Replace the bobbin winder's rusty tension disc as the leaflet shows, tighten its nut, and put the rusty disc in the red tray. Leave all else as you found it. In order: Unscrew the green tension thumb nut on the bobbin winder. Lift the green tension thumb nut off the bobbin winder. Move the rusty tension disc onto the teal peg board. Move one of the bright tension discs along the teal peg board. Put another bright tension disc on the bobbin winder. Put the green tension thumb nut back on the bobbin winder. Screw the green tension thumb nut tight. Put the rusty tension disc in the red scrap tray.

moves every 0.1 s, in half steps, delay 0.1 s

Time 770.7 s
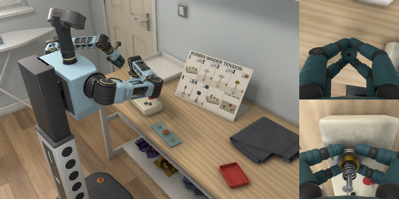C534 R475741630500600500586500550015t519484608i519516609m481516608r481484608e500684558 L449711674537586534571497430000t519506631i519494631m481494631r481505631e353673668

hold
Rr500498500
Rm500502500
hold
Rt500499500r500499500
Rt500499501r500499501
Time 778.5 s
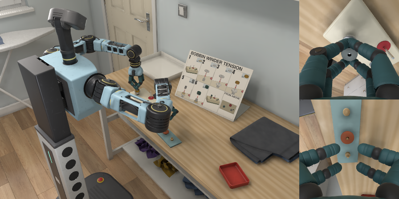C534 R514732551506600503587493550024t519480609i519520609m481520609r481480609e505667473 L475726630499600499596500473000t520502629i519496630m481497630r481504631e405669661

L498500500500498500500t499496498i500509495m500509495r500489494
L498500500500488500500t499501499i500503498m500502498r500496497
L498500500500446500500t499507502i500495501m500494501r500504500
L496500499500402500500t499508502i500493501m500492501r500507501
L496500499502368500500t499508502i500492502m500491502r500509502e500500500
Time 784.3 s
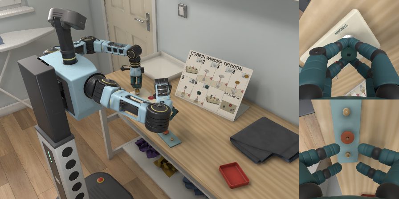C534 R514732551506600503587493550024t519480609i519520609m481520609r481480609e505667473 L476726630500600500527500596000t519505631i519493632m481494631r481506632e405671661

L496500499500648500500
L498500500500648500500
L496500499498648500500
L496500499498648498500
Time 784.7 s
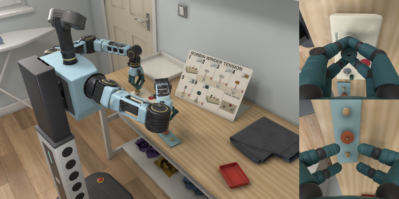C534 R514732551506600503587493550024t519480609i519520609m481520609r481480609e505667473 L476726630499600500591501540000t519505631i519493632m481494631r481506632e405669661

L496500499500622498500e498494502
L498498500500576498500
hold
hold
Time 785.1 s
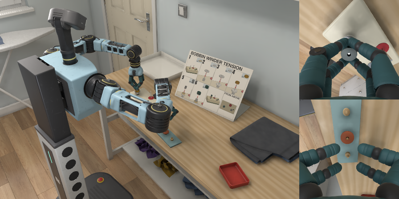C534 R514732551506600503587493550024t519480609i519520609m481520609r481480609e505667473 L476726630500600500597500477000t519505631i519493632m481494631r481506632e405669661

hold
hold
L496500501500498500500i500513493m500512494r500487493
L496500501500488500500t499495498i500509495m500508496r500491495
L498500500500448500500t499502499i500502498m500501498r500499498
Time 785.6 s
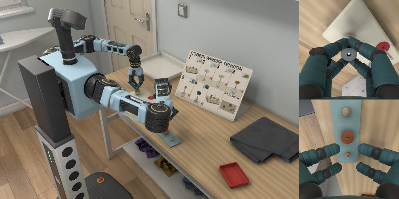C534 R514732551506600503587493550024t519480609i519520609m481520609r481480609e505667473 L476726630500600499597500476000t519505631i519493632m481494631r481506632e405669661

L498498500500402500500t499506500i500496499m500495500r500505499
L498498500500368500500t500507501i500494501r500505500
L498498500500356500500t500506501i500493501m500496500r500505500e502504498
L496498499500352502500t500504500i500494501m500497500r500505500
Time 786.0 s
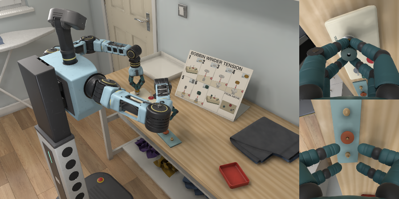C534 R514732551506600503587493550024t519480609i519520609m481520609r481480609e505667473 L476726630500600499595500532002t519510631i519492631m481491631r481509631e405670661

L496498499500352502500t500501500r500502500
L496498499500352502500i500499500e502504498
L498500500500352500500t500499500i500501500
L498500500502352500500i500502500m500501500r500499500
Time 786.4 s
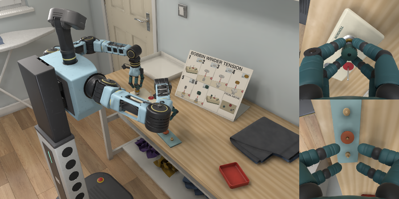C534 R514732551506600503587493550024t519480609i519520609m481520609r481480609e505667473 L475726630500600499535501594009t519512631i519487631m481488631r481512631e405670661

L498500500500352500500e502504498
L498498502500352500500
L498498502500352500500
L496498501500352502500
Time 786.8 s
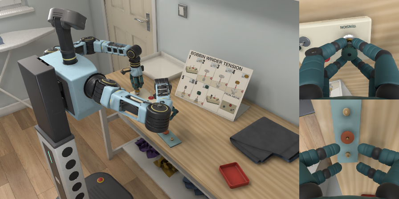C534 R514732551506600503587493550024t519480609i519520609m481520609r481480609e505667473 L476726630500600500450500587007t519512631i519489631m481489631r481511631e405671661

L496498499500352500500e502506498
L498500500500352500500
L498500500500352500500
L498500500500350500500
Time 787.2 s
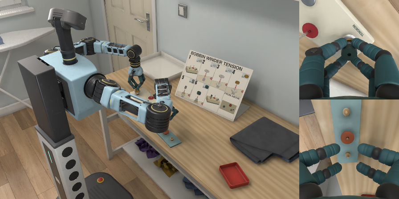C534 R514732551506600503587493550024t519480609i519520609m481520609r481480609e505667473 L476726630500600500401500516007t519512631i519489631m481489631r481511631e405672661

L496498499500350500500e498506500
L496498499500352500500
L496498499500352500500
L498500500500352500500
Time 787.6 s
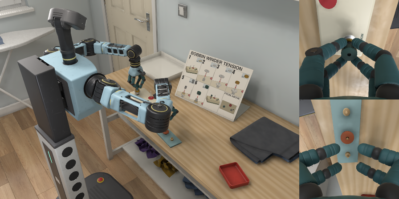C534 R514732551506600503587493550024t519480609i519520609m481520609r481480609e505667473 L475726630500600499425499433007t519512631i519489631m481489631r481511631e405674661

L498500500500352500500e500508498
L498498502502352500500
L496498499500352500500
L496498499500352500500
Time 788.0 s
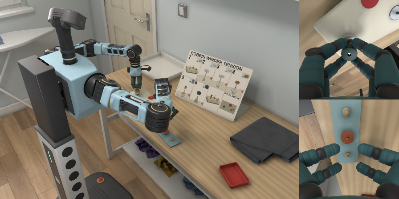C534 R514732551506600503587493550024t519480609i519520609m481520609r481480609e505667473 L476726631500600500504500400007t519512631i519489631m481489631r481511631e405676660

L498498500500360500500e500510498
L498500502502400500500
hold
L498500500500482500500
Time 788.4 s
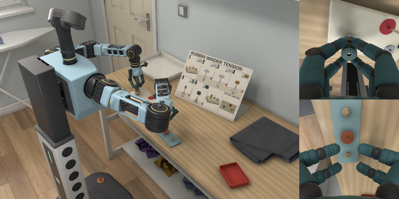C534 R514732551506600503587493550024t519480609i519520609m481520609r481480609e505667473 L476726631500600500570500429007t519512631i519489631m481489631r481511631e405678660

hold
hold
L496498499
L496498499500502500500t500495500i500506500m500505500r500496500
L496498499500504500500
